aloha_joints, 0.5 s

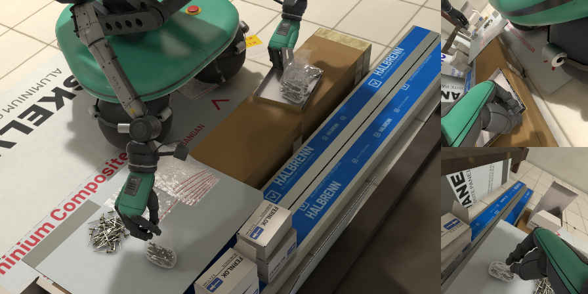R joints 34 29 -14 42 -12 -36 117, 482 -529 207, 24 6 -97, 4 -100 -5, 0, tips 6 38 125, 21 42 123, 4 54 127, -13 48 122, -28 49 109. L joints 54 28 -109 40 2 24 20, 338 210 120, 8 6 -100, -3 100 6, 0, tips 16 -40 124, 21 -53 125, 4 -51 125, -13 -49 121, -28 -49 110. Torso joints 20. Camera 1145 -1104 1255, -46 56 -69, 81 58 -6
[0.943, 0.487, -1.900, 0.696, 0.030, 0.425, 0.341, 0.00, 0.016, -0.040, 0.124, 0.021, -0.053, 0.125, 0.004, -0.051, 0.125, -0.013, -0.049, 0.121, -0.028, -0.049, 0.110, 0.600, 0.498, -0.245, 0.735, -0.212, -0.624, 2.036, 0.00, 0.006, 0.038, 0.125, 0.021, 0.042, 0.123, 0.004, 0.054, 0.127, -0.013, 0.048, 0.122, -0.028, 0.049, 0.109, 0.020]

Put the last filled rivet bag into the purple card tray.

[0.943, 0.487, -1.900, 0.697, 0.030, 0.424, 0.342, 0.00, 0.016, -0.054, 0.119, 0.021, -0.045, 0.122, 0.004, -0.047, 0.123, -0.013, -0.049, 0.121, -0.028, -0.049, 0.110, 0.599, 0.499, -0.244, 0.737, -0.211, -0.625, 2.036, 0.15, 0.015, 0.031, 0.124, 0.021, 0.062, 0.126, 0.004, 0.064, 0.126, -0.013, 0.061, 0.122, -0.028, 0.066, 0.109, 0.020]
